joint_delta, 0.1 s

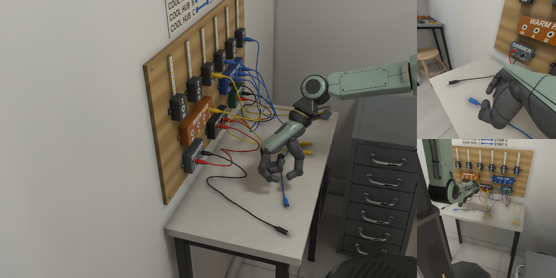R joints -24 -13 88 41 -57 -35, 305 268 49, -34 24 -91, 64 77 -4, 7, tips 22 38 129, 23 76 131, 8 52 90, -14 48 80. Torso joints 820. Base. Camera -223 1052 780, 61 -59 -53, -72 -69 -6

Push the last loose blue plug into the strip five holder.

R486505458533538444501t500500500i500500500m500500500r500500500 B500500500
